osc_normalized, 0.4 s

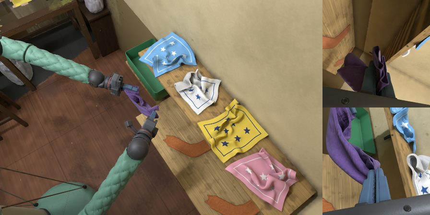R 821 -31 1101, 70 60 -39, 48 1 88, 3. L 825 155 1050, 66 -73 -15, 28 5 96, 4. Base. Camera 624 -423 2079, 23 37 -90, 83 -55 -2

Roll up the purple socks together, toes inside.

[-0.025, -0.008, -0.079, -0.050, -0.108, 0.028, 1.00, 0.003, -0.038, 0.232, 0.242, -0.405, -0.078, 0.93, 0.000, 0.000, 0.000]
